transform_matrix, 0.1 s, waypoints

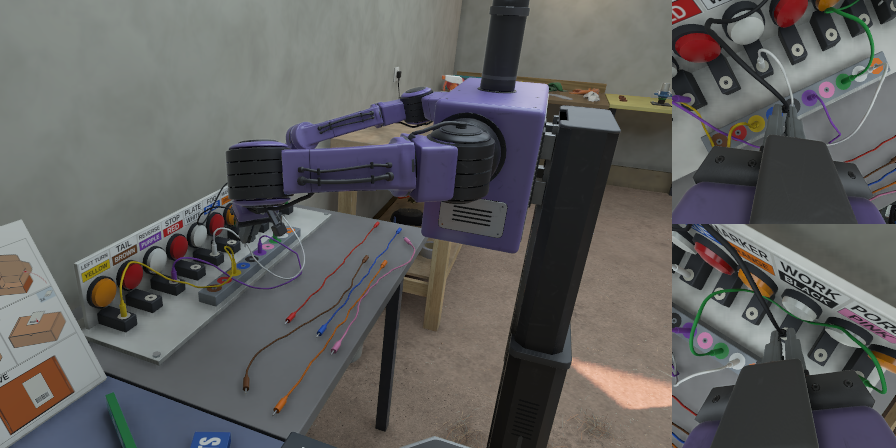R 655 -212 105, 41 33 -85, 64 -77 1, 9. L 564 40 115, 43 -29 -86, -59 -81 -1, 8. Base. Camera -29 1000 634, 33 -86 -40, -93 -37 4
right matrix: 0.656 0.637 0.405 0.655 0.547 -0.771 0.327 -0.212 0.521 0.007 -0.854 0.105; gripper: 0.009
left matrix: 0.689 -0.587 0.425 0.564 -0.509 -0.809 -0.294 0.040 0.517 -0.014 -0.856 0.115; gripper: 0.008
base: 0.000 0.000 0.000

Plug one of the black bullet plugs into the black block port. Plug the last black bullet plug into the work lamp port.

right matrix: 0.652 0.633 0.417 0.653 0.535 -0.774 0.339 -0.212 0.537 0.002 -0.844 0.084; gripper: 0.000
left matrix: 0.689 -0.578 0.437 0.562 -0.490 -0.816 -0.306 0.031 0.533 -0.003 -0.846 0.081; gripper: 0.000
base: 0.000 0.000 -0.001
